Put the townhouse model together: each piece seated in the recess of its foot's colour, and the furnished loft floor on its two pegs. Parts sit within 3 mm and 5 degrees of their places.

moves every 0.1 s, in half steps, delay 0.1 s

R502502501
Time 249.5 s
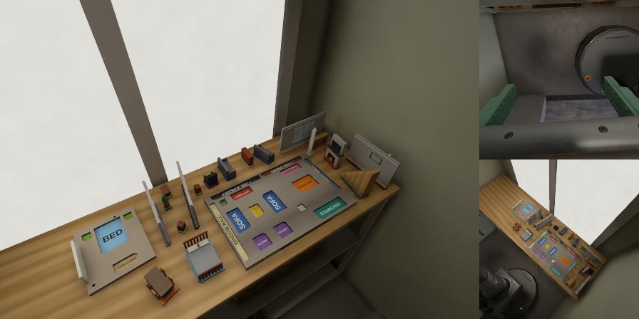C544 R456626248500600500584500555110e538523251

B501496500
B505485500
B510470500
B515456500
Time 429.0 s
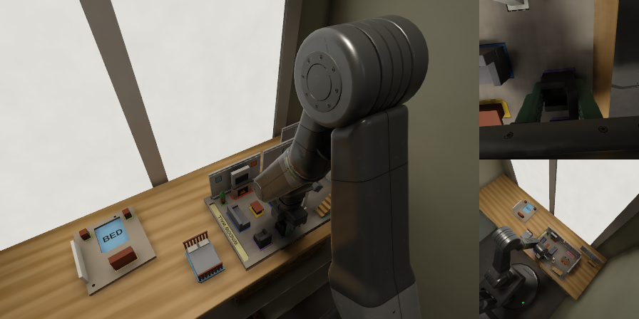C544 R531676355500600500551500414037e531533317

hold
R498502499500500500510
R498502499500500500508
hold
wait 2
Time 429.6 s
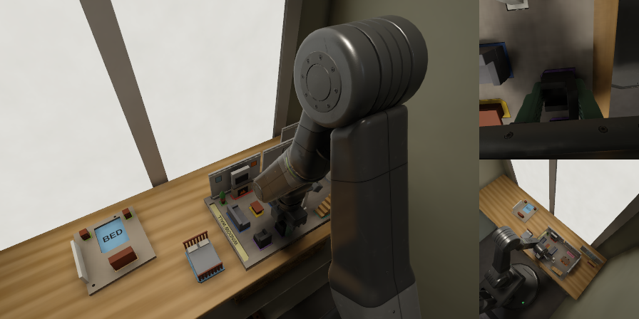C544 R530676355500600500550500414047e531533317

hold
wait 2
R500474500
R502444501
R504408502
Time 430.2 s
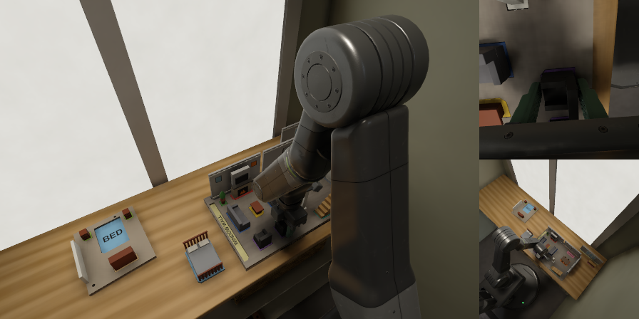C544 R530675355500600500551500414045e532532315

R504386509500504500540
R515384531499514502540
R527400560498526504540
R539430584497538505540
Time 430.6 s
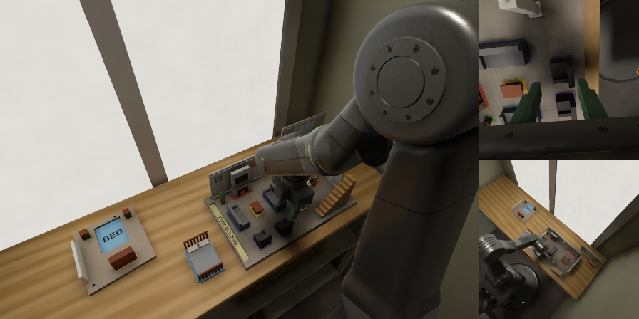C544 R532652358499600500547501412045e541524298

R546458600497544505540
R551480609496548507538
R550492611498548508500
R550498611501548507500
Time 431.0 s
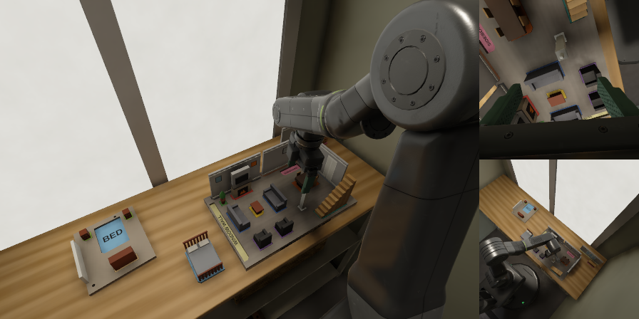C544 R541641378495600499518500402102e546526305

R551498609502548505500
R551498609501548507500
R550496611502548508500
R551496611503548506500
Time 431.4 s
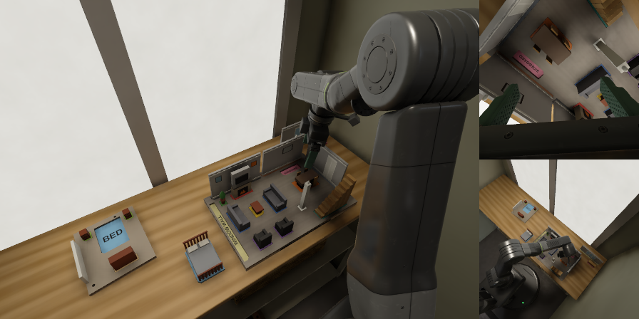C544 R552640401489599501482499402102e550533322

R550496611503548506500
R550498611504548505500
R552498611506548506500
R552498611506548506500
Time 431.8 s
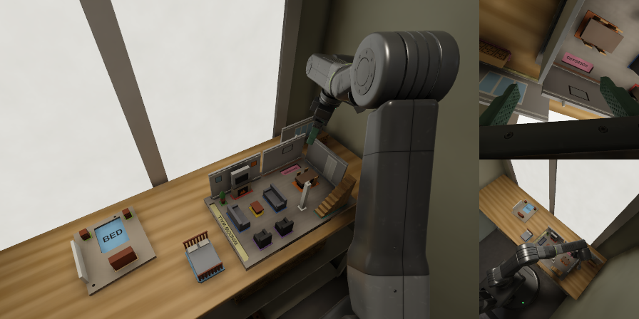C544 R563639425486599508449499414102e555544337

R552502610506548506500
R548516605507546504500
R546530597507542504500
R531540569505528503500
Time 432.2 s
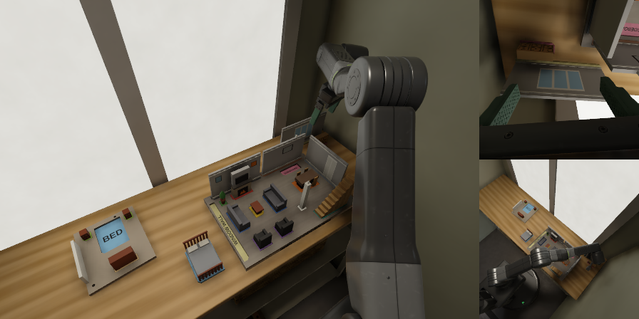C544 R574640449486598516422499437102e560559352

R517544536504516500500
R502528513
R499510502
hold
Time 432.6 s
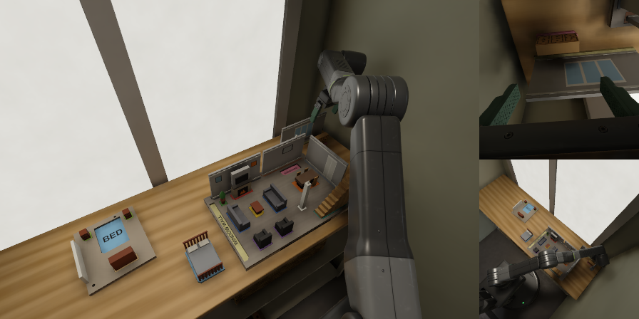C544 R578648459488597520414500449102e562570360

hold
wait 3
R497498496
hold
hold
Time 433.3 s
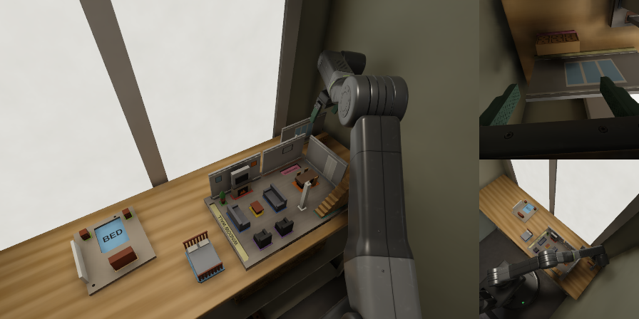C544 R578648459488597520414500449102e562570359

hold
R502522496
R504546493
R503568490
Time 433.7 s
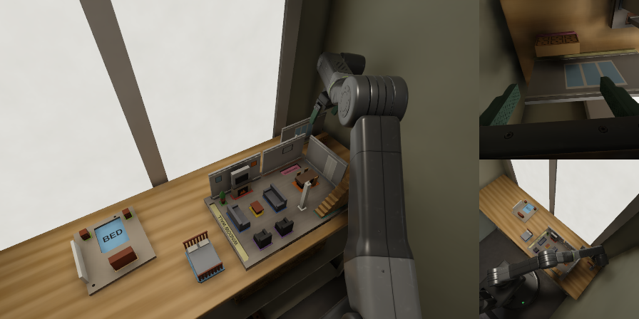C544 R578651459488597521414500449102e562570360

R503580490
R503588490
R505584491
R503570490
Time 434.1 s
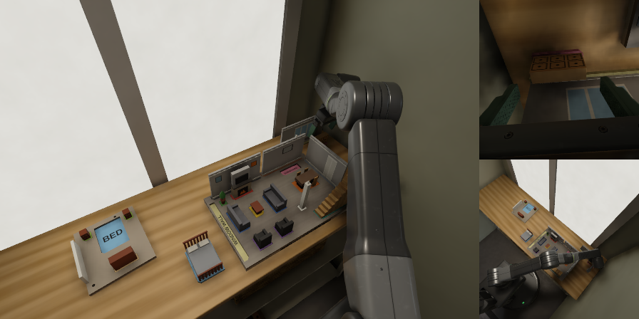C544 R579668457488597520414500449102e563574362

R502550492
R500526496
hold
hold
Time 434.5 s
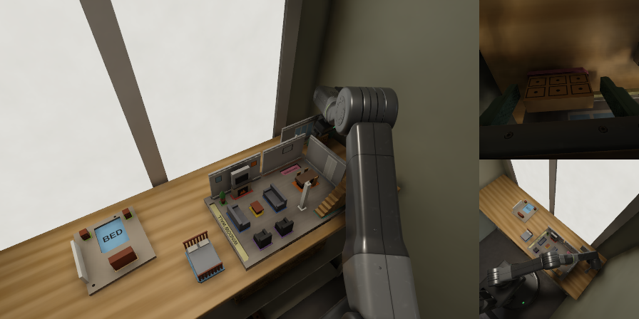C544 R580677456488597520414500449102e563578364

R499498497502500501467
hold
R501500498
hold
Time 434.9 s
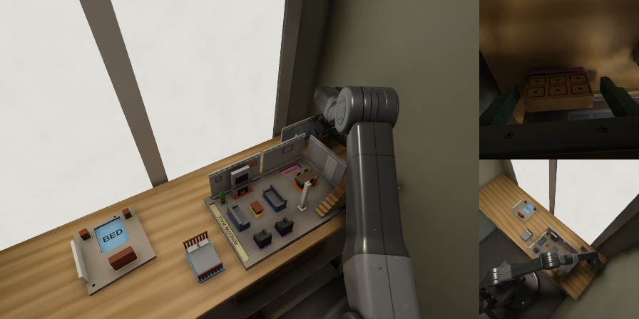C544 R580677456488597521414500449092e564578364

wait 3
R499500497500500500492
hold
hold
R498472499
R497438496
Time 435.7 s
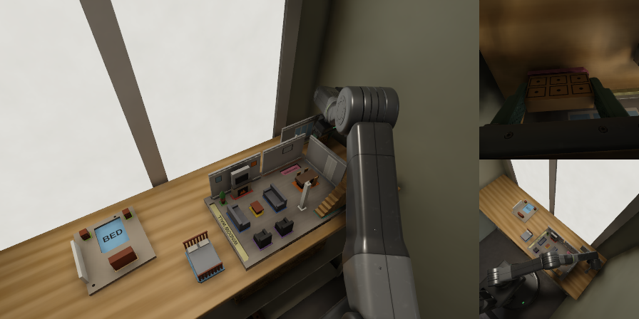C544 R580677456488597521414500449075e564578364

R492398489
R482378479
R466372461
R451384444
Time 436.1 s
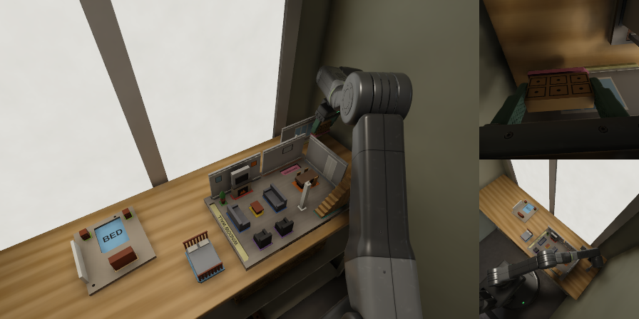C544 R577655453488597521414500449075e562567358

R434408424
R421432410
R413452404
R415466405
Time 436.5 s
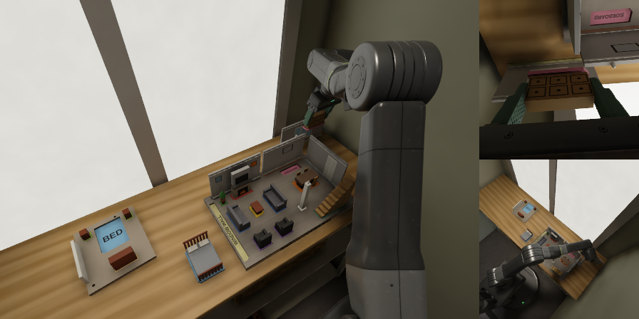C544 R562637437488597522414501449075e555548342

R428488418
R444514436
R461564454
R472606467
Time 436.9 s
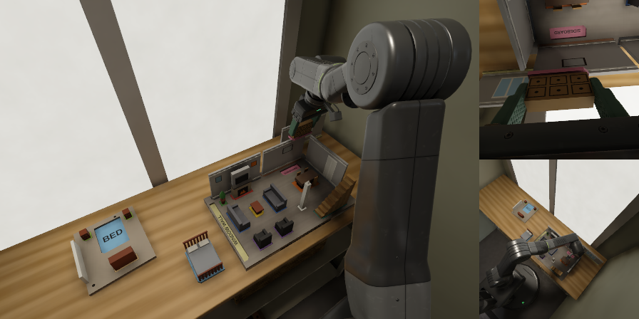C544 R548636421488597522414500449075e549536327

R483630482
R491630491
R497606494
R499574497
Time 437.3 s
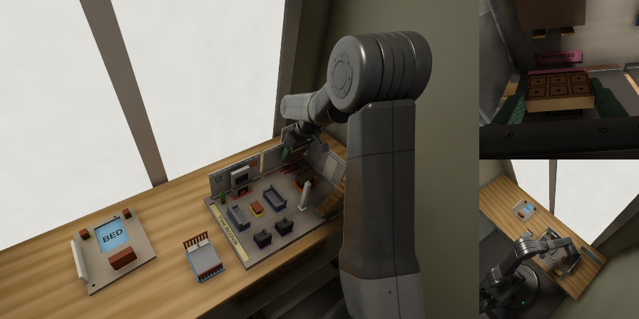C544 R545663418488597521414500449075e546543335

R501536498
hold
hold
hold
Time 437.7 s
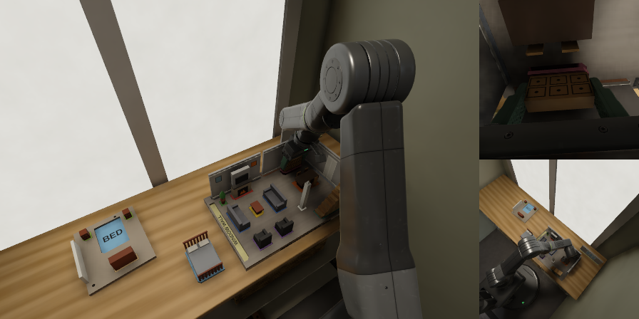C544 R545670418488597521414500449075e545547340

R498504499
R498508499
R500508500
R501506498
R501506498
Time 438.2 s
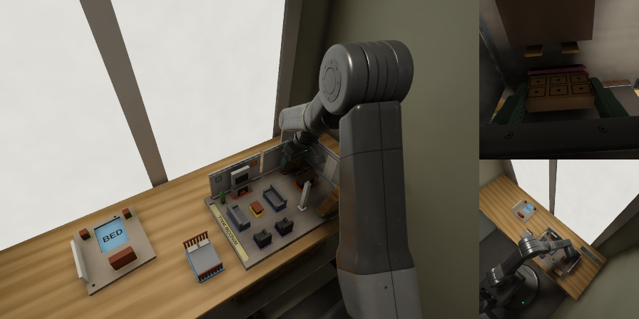C544 R545671418488597521414500449075e545547341

R499508497
R499510497
R499510497
R500508500
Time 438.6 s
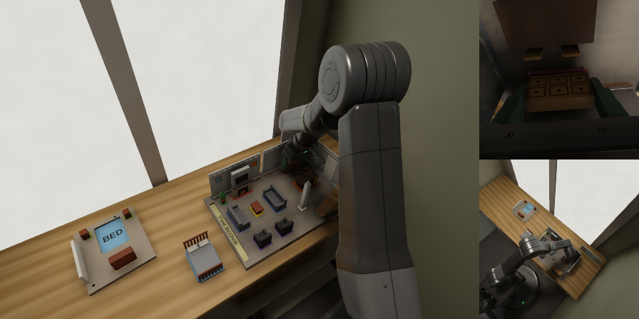C544 R545672417488597521414500449075e545548342

R500508500
hold
hold
hold
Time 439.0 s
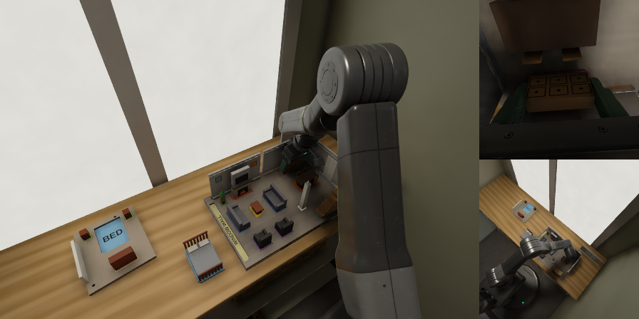C544 R545674418488597521414500449075e545549342

R499500497500502500510
R499500497500502500508
hold
hold
hold
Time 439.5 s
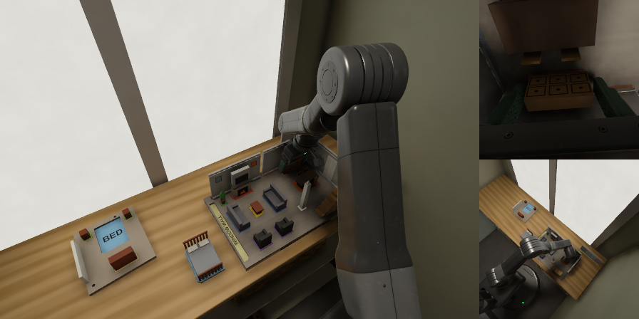C544 R545674418488597521414500450085e545549342

hold
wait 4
R502502501
hold
hold
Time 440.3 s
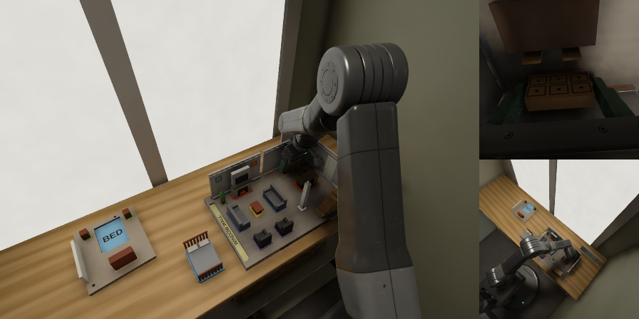C544 R545674418488597521414500450083e545549342

hold
R499474497
R499440497
R498402499500498500500
R499380502498494499460
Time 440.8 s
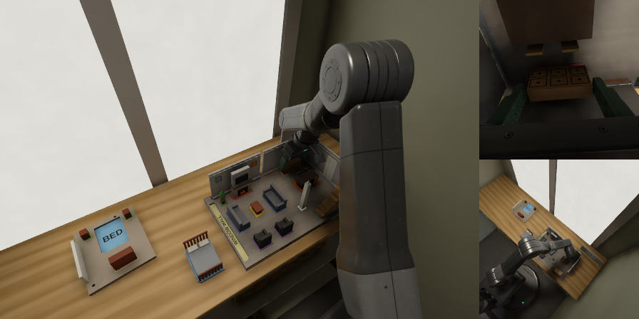C544 R545668418488597521414500450083e545546339

R495370509495482497460
R492380519491470495460
R487416529490454490500
R484454539487440486473
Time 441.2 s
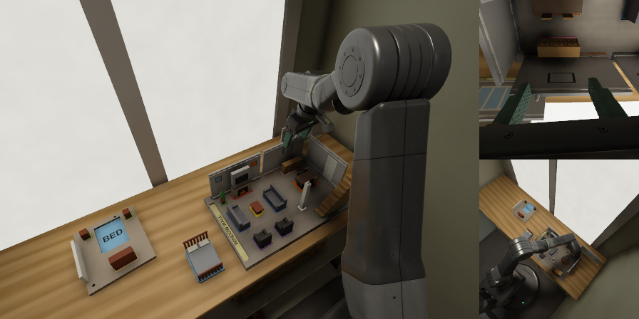C544 R544642420487598517420500439062e546538330

R483490545486430484500
R483512548487428482500
R485522549491428479500
R484524551493428478500
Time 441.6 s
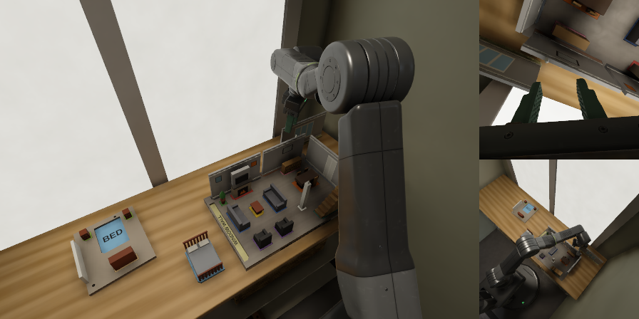C544 R541637429495600502458500409039e543547340

R484522551498428478500
R486522552501428478500
R486520552505430478500
R486520552507432479500
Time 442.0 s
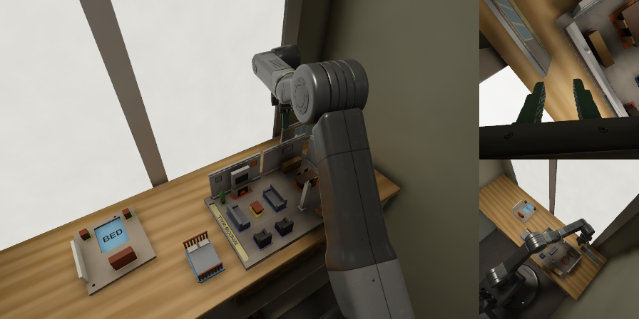C544 R538641440511599501510500400035e536560350

R487514541507446483500
R491510529506462489500
R495504513503480495500
hold
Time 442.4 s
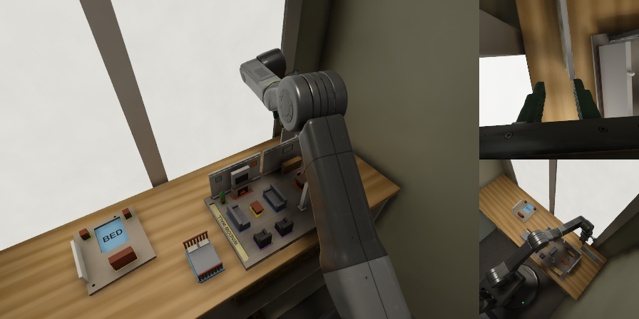C544 R535645450520597511548500412035e531566354

R501500498
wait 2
R519492503
R538488509
R563492518
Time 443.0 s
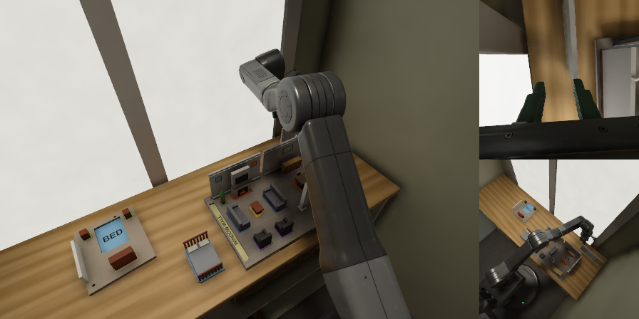C544 R536644450521597512551500414035e532566354

R578502524
R586514526
R580524525
R565548519
